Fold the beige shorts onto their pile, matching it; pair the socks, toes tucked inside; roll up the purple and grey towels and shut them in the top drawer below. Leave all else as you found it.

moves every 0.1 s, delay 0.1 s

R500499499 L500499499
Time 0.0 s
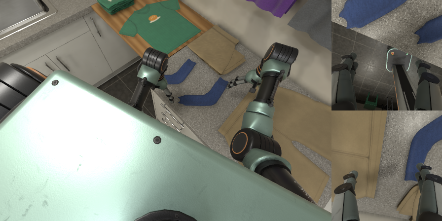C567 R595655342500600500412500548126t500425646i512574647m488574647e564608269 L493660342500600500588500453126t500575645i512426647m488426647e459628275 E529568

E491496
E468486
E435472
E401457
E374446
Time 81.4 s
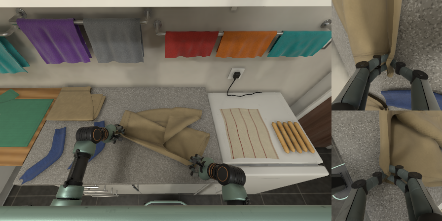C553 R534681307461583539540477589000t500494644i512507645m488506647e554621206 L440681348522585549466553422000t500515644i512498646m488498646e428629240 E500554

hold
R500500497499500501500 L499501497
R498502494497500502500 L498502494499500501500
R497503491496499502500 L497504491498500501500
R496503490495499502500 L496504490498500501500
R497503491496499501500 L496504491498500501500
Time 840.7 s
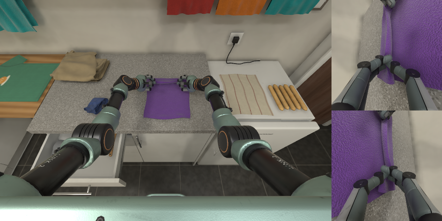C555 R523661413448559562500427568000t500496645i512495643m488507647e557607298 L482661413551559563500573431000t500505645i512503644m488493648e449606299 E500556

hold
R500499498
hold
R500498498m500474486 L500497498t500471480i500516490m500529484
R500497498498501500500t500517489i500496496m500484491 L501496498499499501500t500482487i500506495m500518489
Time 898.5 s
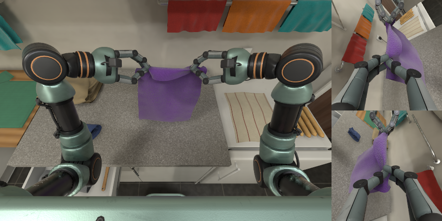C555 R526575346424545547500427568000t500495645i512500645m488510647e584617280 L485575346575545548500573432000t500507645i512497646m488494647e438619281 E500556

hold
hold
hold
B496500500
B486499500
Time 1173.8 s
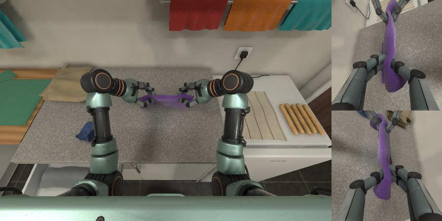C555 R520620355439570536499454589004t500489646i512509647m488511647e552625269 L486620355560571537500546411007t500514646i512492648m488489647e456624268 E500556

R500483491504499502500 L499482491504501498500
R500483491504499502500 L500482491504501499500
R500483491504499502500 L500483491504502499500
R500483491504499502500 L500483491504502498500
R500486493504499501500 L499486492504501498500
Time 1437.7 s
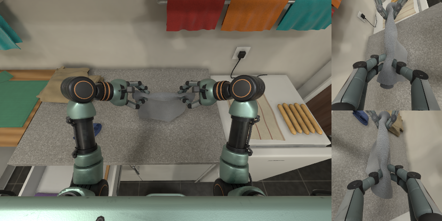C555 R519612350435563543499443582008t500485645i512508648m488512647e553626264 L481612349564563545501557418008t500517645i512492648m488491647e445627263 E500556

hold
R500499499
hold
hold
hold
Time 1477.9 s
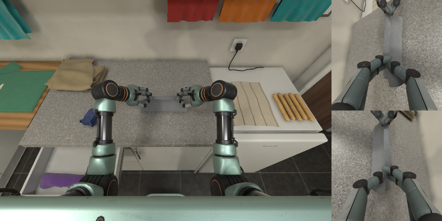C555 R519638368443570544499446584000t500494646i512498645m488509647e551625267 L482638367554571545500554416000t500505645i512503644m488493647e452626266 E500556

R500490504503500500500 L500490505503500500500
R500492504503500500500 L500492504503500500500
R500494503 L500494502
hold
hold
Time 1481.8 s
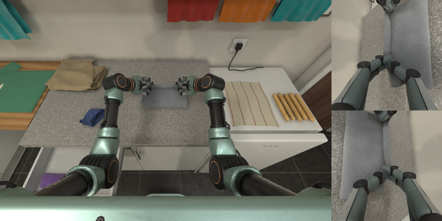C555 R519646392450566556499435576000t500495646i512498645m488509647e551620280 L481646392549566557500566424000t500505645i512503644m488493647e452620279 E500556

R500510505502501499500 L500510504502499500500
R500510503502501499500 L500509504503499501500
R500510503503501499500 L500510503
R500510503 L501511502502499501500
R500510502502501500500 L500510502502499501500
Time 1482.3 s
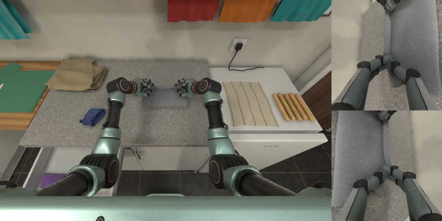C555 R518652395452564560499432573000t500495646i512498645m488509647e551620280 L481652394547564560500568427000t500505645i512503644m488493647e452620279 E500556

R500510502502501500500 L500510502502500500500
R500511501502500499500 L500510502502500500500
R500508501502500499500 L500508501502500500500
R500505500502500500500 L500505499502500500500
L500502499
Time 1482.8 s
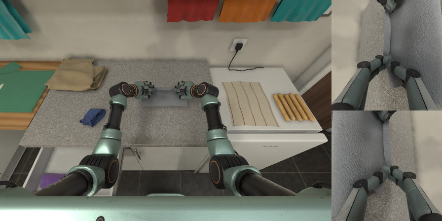C555 R518657396453563562499429571000t500495645i512498645m488509647e551620280 L482657395547562562500571429000t500505645i512503644m488493647e452620279 E500556

R501500498
L500499499
hold
Rt500515492i500493496m500487495 Lt500485492i500505497m500515493
R500498501498500500500t500503497i500505500m500499498 L500498500498500500500t500498497i500493501m500503497
R500496503496500500500t500478501i500527503m500520501 L500496502496500500500t500522502i500472505m500479501
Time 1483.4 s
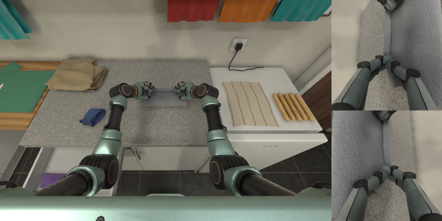C555 R519657396453563561499430571000t500494645i512499645m488509647e551620280 L482657396547563562500570429000t500505645i512502644m488492647e452620280 E500556

R500495504495500500500t500461500i500540503m500535500 L500495504495500500500t500539501i500459504m500464500
R500496503495500500500t500462500i500542501m500533500 L500496504495500500500t500537501i500457502m500466500
R500496503495500500500t500476499i500527499m500521499 L500496503495500500500t500524498m500477498
R500496503496500500500t500487499 L500495503495500500500t500511498
R500496503496500500500t500493499 L500496503496500500500t500507499i500495499m500496499
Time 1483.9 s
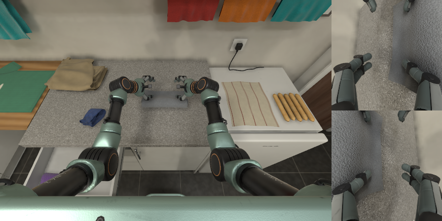C555 R519655398453568555500437578076t500452645i512545647m488545647e552617285 L481655398547569556501563422075t500547645i512455647m488454647e451617285 E500556

R500496503495500500500t500498500 L500496503496500500500t500502500
R500494502495500500500t500502500 L500494502495500500500
R500492499495500500500 L500492500494500501500t500498500
R500489497493500500500 L500490497493500501500
R500487496492500500500 L501488495492500500500
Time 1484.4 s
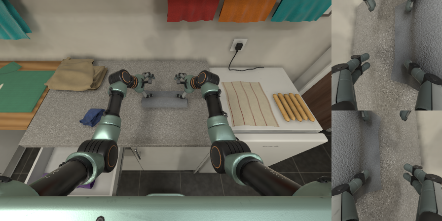C555 R519653399453573549500444583076t500452645i512545647m488546647e552613290 L481653399546574549500555417076t500547645i512454647m488454646e451613290 E500556

R499487494491500500500 L501487494491500500500
R499488493491500500500 L500488493491500500500
R499489492492500500500 L501489492492500500500
R499489491492500500500 L501489491492500500500
R499492489492500500500 L501491489492500500500
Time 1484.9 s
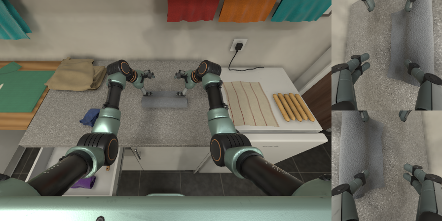C555 R518647395453581536500459591076t500453645i512546647m488546647e551610294 L482647394547581536501541409076t500547645i512454647m488454646e452610294 E500556

R499493489492499500500 L501493489492500500500
R499496488492500500500 L501496488492500500500
R499498487492500499500 L501498487492500501500
R499499487493500499500 L501499487493500501500
R499499487493500499500 L501499487493500500500
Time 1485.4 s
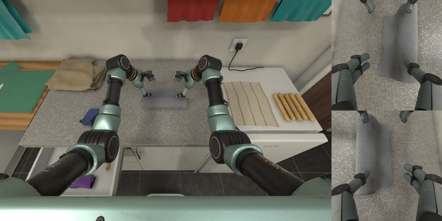C555 R518646389454585526499471596076t500453645i512546647m488546647e551609295 L482646389546585526501529404076t500547645i512454647m488454646e452609295 E500556

R499499487493500500500 L501499487493500500500
R499499487493500500500 L501499487493500501500
R500500488493500499500 L501500487493500501500
R500501488493500499500 L501501488494500501500
R499504489494500499500 L501504489494500501500
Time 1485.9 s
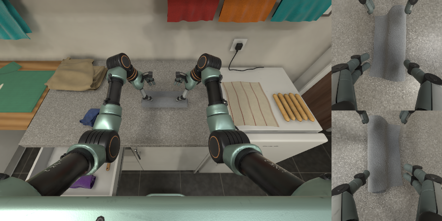C555 R518647383455588515499483599076t500453645i512546647m488546647e550608296 L483647383545588516501517401076t500547645i512454647m488454646e453609295 E500556

R499507491495500499500 L501507491495500501500
R499507493496500499500 L500507494496500501500
R500505496497500499500 L500505496497500501500
R500502498
hold
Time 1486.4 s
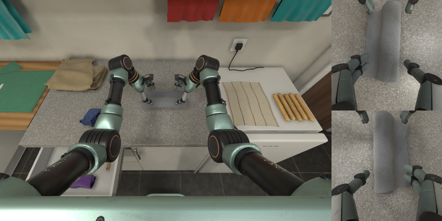C555 R517650381456589509499489599076t500453645i512546647m488546647e550608296 L483650380544589510501511401076t500547645i512454647m488454646e453608295 E500556

L500499499
hold
R500499498
R500501498 L500501498
R501504498 L500504498
R502507498 L499507498
R502509497499500500500 L499509498499500500500
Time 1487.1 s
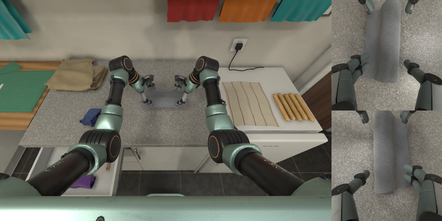C555 R518652380456589509499489599076t500453645i512546647m488546647e550609295 L483652380544589510501511401076t500547645i512454647m488454646e453609295 E500556

R502510497 L499511497
R502510498 L499510498
R501511498 L500510498
R501511498 L500510498
R501510498 L500511498
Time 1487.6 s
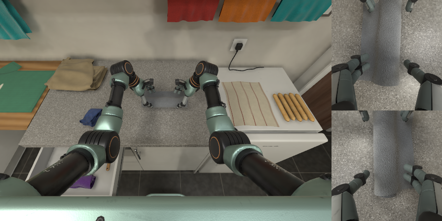C555 R518658380456589508499490600076t500453645i512546647m488546647e551609295 L482658380544589509501510400076t500547645i512454647m488454646e453609294 E500556

R500510498 L500510498
R500510498 L500510498
R500510498 L500510498500500500500
R500507498 L500508498
R500505499 L500504499
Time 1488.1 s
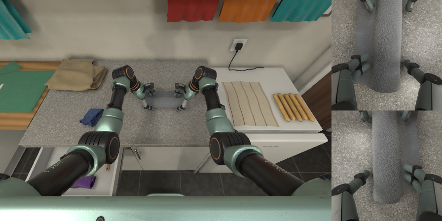C555 R518663379456589508499490600076t500453645i512546647m488546647e551610295 L483663379544589509501509400076t500547645i512454647m488454646e452609294 E500556

L499501499
hold
L500499499
hold
Rt500504500i500496500m500496500 Lt500496500i500504500m500504500
Rt500505500i500495500m500495500 L500499499i500505500m500505500
R500499500i500495500m500495500 L500499500t500495500i500505500m500505500
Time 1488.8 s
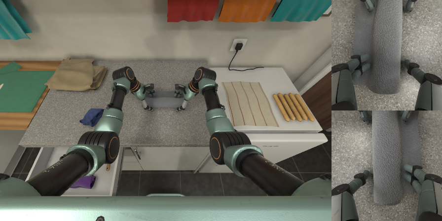C555 R518664379456590508499491600073t500454645i512544647m488544647e551609295 L482664379544589509501510400073t500545645i512456647m488456646e452609294 E500556

R500499500501500500500t500505500i500495500m500495500 L500499500501500500500t500495500i500505500m500505500
R500499500t500505500i500495500m500495500 L500499500t500495500i500505500m500505500
R500499500502500500500t500505500i500495500m500495500 L500499500501500500500t500495500i500505500m500505500
R500499501t500505500i500495500m500495500 Lt500495500i500505500m500505500
Rt500505500i500495500m500495500 L500499500501500500500t500495500i500505500m500505500
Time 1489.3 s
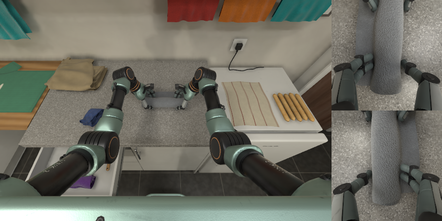C555 R518664380456589510499489599059t500461645i512537647m488537647e551610295 L482664380544589510500511401058t500538645i512463647m488463646e452609294 E500556

R500499501t500505500i500495500m500495500 L500499501t500495500i500505500m500505500
Rt500505500i500495500m500495500 Lt500495500i500505500m500505500
R500499500t500505500i500495500m500495500 L500498501t500495500i500505500m500505500
R500499500t500505500i500495500m500495500 Lt500495500i500505500m500505500
R500498500t500505500i500495500m500494500 L500498500t500495500i500505500m500505500
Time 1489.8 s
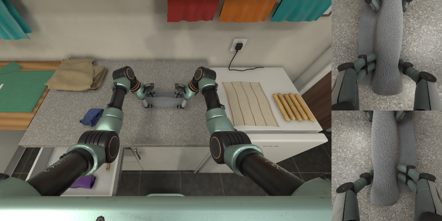C555 R518664381456589510499488599045t500468645i512529647m488530647e551609295 L482664381544589511500511401043t500531645i512470647m488470647e452609295 E500556

R500498500t500505500i500495500m500494500 L500499500t500495500i500505500m500505500
R500499500t500505500i500495500m500494500 L500498501t500495500i500505500m500505500
R500499501499500500500t500505500i500495500m500494500 L499498501t500495500i500505500m500505500
Rt500505500i500495500m500494500 L499498501499500500500t500495500i500505500m500505500
R500498501t500505500i500495500m500494500 Lt500495500i500505500m500505500
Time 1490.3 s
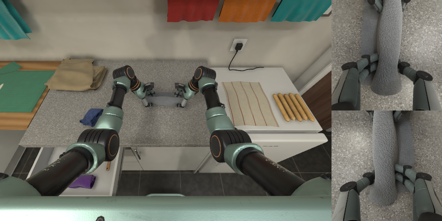C555 R518664382456589509499489599033t500474646i512523647m488524647e551608297 L482664382544589510500511401031t500525646i512477647m488476647e452608296 E500556

Rt500505500i500494500m500494500 L500499500t500495500i500505500m500505500
R501499500t500506500i500494500m500493500 L500499500t500494500i500506500m500506500
R501499500i500494499m500493499 Lt500494500i500506500m500506500
Rt500502499i500493499m500492499 L500499500t500493499i500507499m500506499
Ri500493499m500492499 Lt500498499i500507499m500507499
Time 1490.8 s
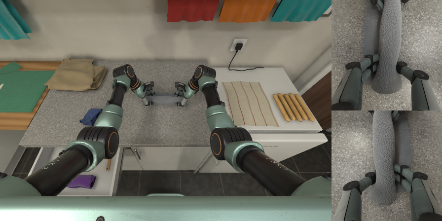C555 R518663383456589509499489599024t500477646i512518647m488518648e552607298 L482663383544589510501510401022t500520647i512481648m488480648e452607297 E500556

Rm500492499 Li500508499m500507499
Rt500502499i500493499m500495499 Lm500507499
Rt500502499i500493499m500498499 Li500508499m500507499
Ri500493499 Lt500497499i500508499m500507499
Rt500502499i500492499 Li500508499m500507499
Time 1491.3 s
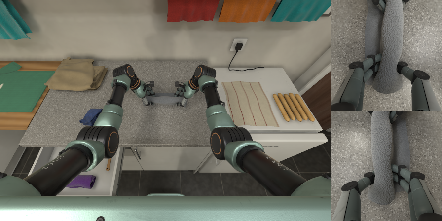C555 R518663383456589509499489599024t500474646i512514648m488516648e552607298 L482663383544589510501510401020t500522647i512486648m488484648e452607297 E500556

Ri500492499 Lt500497499i500509498m500508499
Rt500502499i500492499 Li500504498m500508499
R500500499t500505499i500495498m500495499 Lt500495498i500506497m500504498
Rt500510497i500493496m500492497 Lt500490497i500509497m500507497
Rt500514496i500490495m500490496 Lt500486496i500512496m500509496
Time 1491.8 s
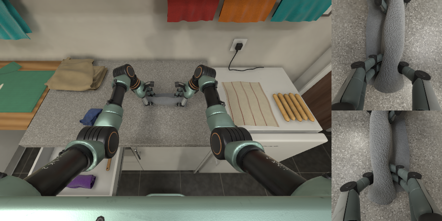C555 R518663383456589509499489599023t500473646i512510648m488514647e552607298 L482663383544589510501510401018t500524646i512489648m488487648e452607297 E500556

Rt500514496m500491496 Lt500485495i500513495m500511496
hold
Lm500509496
R501496499 L499495499
R501491498 L499491498
R501486498 L499485498
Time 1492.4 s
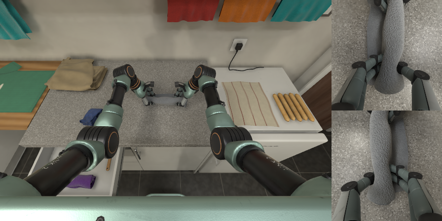C555 R518663383456589509499489599019t500475645i512510647m488512646e551607297 L482663383544589510501510401014t500521646i512491648m488490646e452607297 E500556

R501482497500500501500 L499481498501500499500
R501479496502500502500 L499479496502501498500
R501479495503500502500 L499480494503501498500
R501480494503499502500 L499480493503501498500
R501480494502499502500 L500479493502500498500
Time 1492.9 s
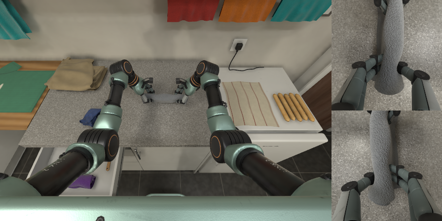C555 R518654381454588512500487599018t500475645i512510647m488511645e551610294 L482654381546588512500513401013t500521646i512491648m488490646e452609294 E500556

R502480493502499502500 L500480493502500498500
R502480492502500502500 L500480492503501497500
R502482490502500502500 L500482490
R501482489502499502500 L500482489502501498500
R502482488502499502500m500494498 L500482488502501498500
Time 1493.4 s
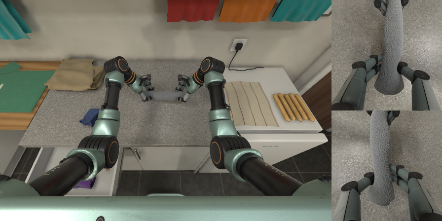C555 R519644377450586514499483599018t500475645i512510647m488511645e552613291 L483644377550586515500517401013t500521646i512491648m488490646e452613290 E500556

R502484487502500502500 L500484487502500498500
R502484486502500502500 L500484486502500498500
R501485486502499502500i500490496 L500485485502501498500
R501487488 L500487488502501498500
R501491491501499501500 L500490491
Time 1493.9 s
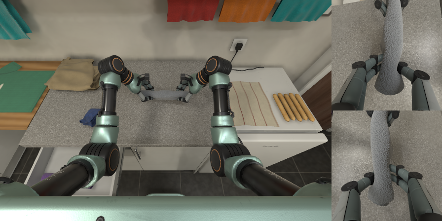C555 R519637372448584517499480598018t500475645i512510647m488510645e552616286 L483637371552583517501520402013t500521646i512490648m488490646e452616286 E500556

R501494494 L500494495
hold
hold
hold
hold
hold
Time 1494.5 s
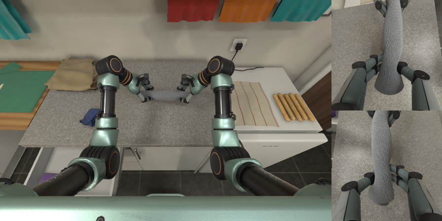C555 R519636370447583517499479598018t500475645i512510647m488510645e552617286 L483636370553583518501520402013t500521646i512490648m488490646e452616285 E500556

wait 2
B497505500
B489516499
B479529499
B472539499
B468543499
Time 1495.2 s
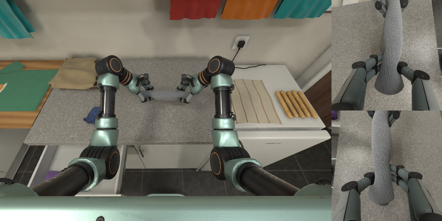C555 R518636369447583517499480598018t500475645i512510647m488510645e550617284 L482636369552583517501520402013t500521646i512490648m488490646e450617283 E500556

L495497496 B469542498
B476533498
B485521499
B495508500
B498506500
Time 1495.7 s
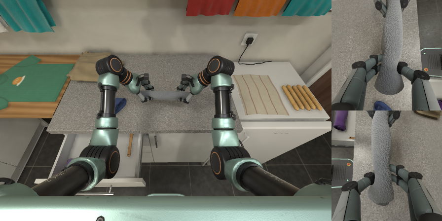C555 R520635371447583517499479598018t500475645i512510647m488510645e554617287 L484635371553583518501521402013t500521646i512490648m488490646e455616287 E500556

B495512500
B489523500
B484533500
B480541500
B477548500
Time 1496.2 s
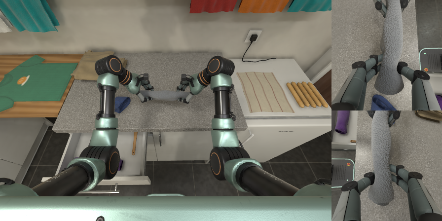C555 R519635369447583517499479598018t500475645i512510647m488510645e551617285 L483635369553583518501521402013t500521646i512490648m488490646e451617285 E500556

B475553500
B473557499
B472560499
B470564499
B469565500
